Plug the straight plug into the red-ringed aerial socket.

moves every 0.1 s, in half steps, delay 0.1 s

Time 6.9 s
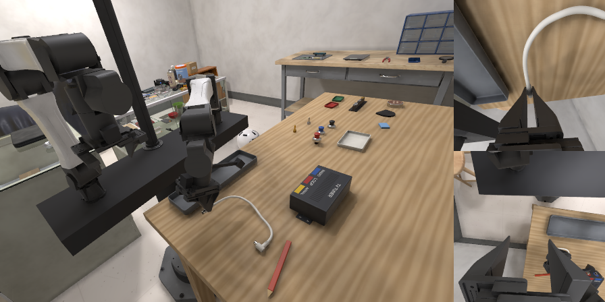C531 R421566359501600500562500578075 L470610361472592474567500426011

L577488544499438498500
L578492538495436497500
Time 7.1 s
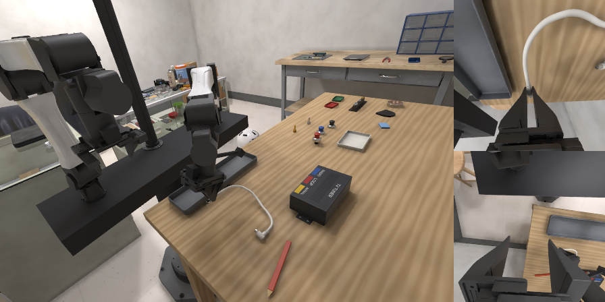C531 R421566359501600500562500578075 L475607366475594475575503434011

L577494533492436497500
L577494530490436495500
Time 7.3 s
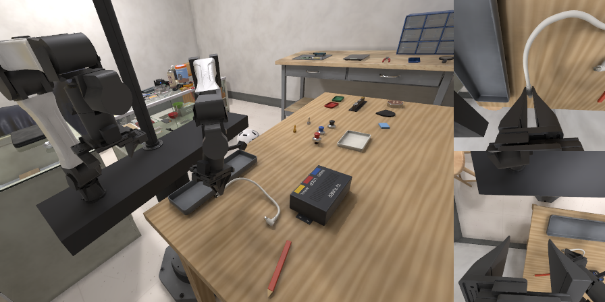C531 R421566359501600500562500578075 L480607372479594474584504446011

L577494530492436497500
L577494530492436497500
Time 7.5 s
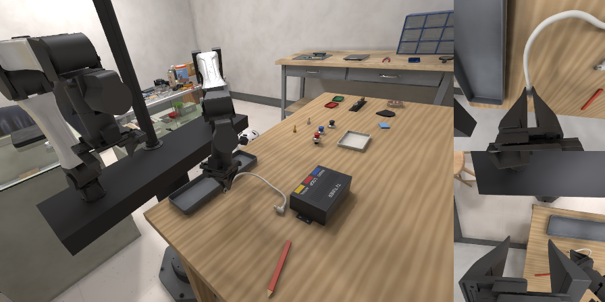C531 R421566359501600500562500578075 L486607375483594471591503458011

L578494528492436497500
L576494526495436497500
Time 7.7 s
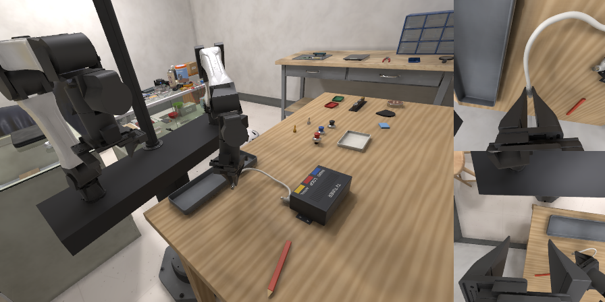C531 R421566359501600500562500578075 L491607379488594469596503472011

L575494525495436497500
L572496522495436497500
